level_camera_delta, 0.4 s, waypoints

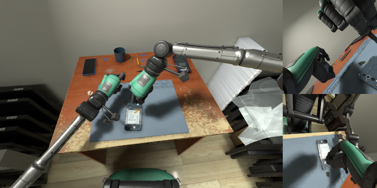R 4 415 279, -2 99 13, -72 7 -69, 0, tips 12 38 124, 21 48 122, 4 54 123, -9 33 67, -19 34 62. L -94 432 400, 26 63 73, -38 76 -52, 10, tips 17 -29 107, 18 -65 108, 6 -43 74, -10 -40 66, -21 -40 60. Base. Head 0 44. Camera 1257, 0 80 60, 100 0 0

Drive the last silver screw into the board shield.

R500501500500513500501t499508497i500499500m501494497r500500500l501500500 L499500500500500500499t500500500i500501500m500500500r500500499l499500499 B500500500 E500500
